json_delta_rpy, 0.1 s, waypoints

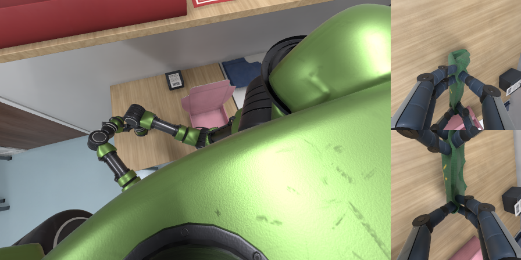R 467 60 923, 43 -15 -89, 70 -57 44, 0, tips 0 -7 144, 12 6 148, -12 7 148. L 534 142 922, 25 -29 -92, 66 -65 38, 0, tips 0 12 146, 12 -6 147, -12 -4 148. Base. Camera 76 -28 1670, 26 -18 -95, -56 -83 0

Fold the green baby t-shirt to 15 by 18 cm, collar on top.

{"right": {"position": {"x": 0.0, "y": -0.3, "z": 42.4}, "thumb": {"thumb_x": 0.0, "thumb_y": 23.8, "thumb_z": -14.2}, "index": {"index_x": 0.0, "index_y": -22.4, "index_z": -12.0}, "middle": {"middle_x": 0.0, "middle_y": -21.9, "middle_z": -12.1}}, "left": {"position": {"x": 0.3, "y": -0.1, "z": 42.2}, "thumb": {"thumb_x": 0.0, "thumb_y": -29.0, "thumb_z": -16.4}, "index": {"index_x": 0.0, "index_y": 21.5, "index_z": -11.4}, "middle": {"middle_x": 0.0, "middle_y": 22.2, "middle_z": -12.6}}, "base": {"forward": -0.1, "left": -0.3, "turn_left": 0.0}}
